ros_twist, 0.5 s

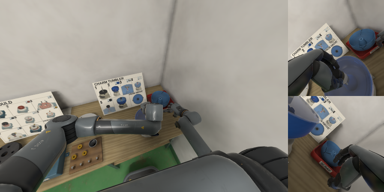R 468 -336 117, 30 -8 -95, 94 17 28, 46, tips 17 15 123, 26 78 124, 6 78 124, -13 40 67. L 437 -129 220, 0 0 -100, -100 -7 0, 28, tips 17 -25 123, 26 -69 124, 6 -69 124, -13 -40 65. Base. Head -14 49. Camera 126 -20 770, 64 -16 -75, -25 -97 0

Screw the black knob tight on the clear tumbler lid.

right_twist: {linear: {x: 0.000, y: 0.000, z: 0.000}, angular: {x: 0.00, y: 0.00, z: 0.00}}
right_gripper: {position: 0.046}
right_thumb: {thumb_x: 0.000, thumb_y: 0.000, thumb_z: 0.000}
right_index: {index_x: 0.000, index_y: 0.000, index_z: 0.000}
right_middle: {middle_x: 0.000, middle_y: 0.000, middle_z: 0.000}
right_ring: {ring_x: 0.000, ring_y: 0.000, ring_z: 0.000}
left_twist: {linear: {x: -0.002, y: 0.004, z: -0.001}, angular: {x: 0.00, y: 0.02, z: -2.05}}
left_gripper: {position: 0.011}
left_thumb: {thumb_x: -0.002, thumb_y: -0.005, thumb_z: 0.000}
left_index: {index_x: 0.000, index_y: 0.006, index_z: -0.002}
left_middle: {middle_x: 0.000, middle_y: 0.006, middle_z: 0.000}
left_ring: {ring_x: 0.000, ring_y: 0.000, ring_z: -0.009}
cmd_vel: {linear: {x: 0.000, y: 0.000}, angular: {z: 0.000}}
head: {pan: 0.00, tilt: 0.00}
